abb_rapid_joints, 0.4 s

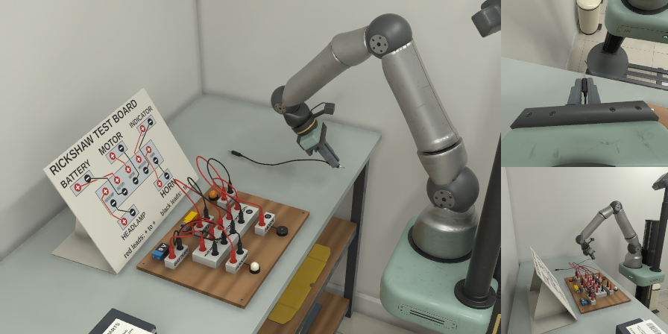R joints 8 26 -2 112 -15 77 -19, 372 -116 79, -58 -18 -79, -29 96 0, 10. Torso joints 440. Camera -100 1265 1048, 39 -73 -56, -89 -46 -2
MoveAbsJ [7.8,25.6,-2.0,112.1,-15.4,77.2,-18.5], vmax, fine, tool0;
g_MoveTo 10.3;
Set_torso [440.0];

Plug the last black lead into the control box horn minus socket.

MoveAbsJ [7.7,9.7,0.8,124.2,-12.8,66.3,-23.7], vmax, fine, tool0;
g_MoveTo 0.3;
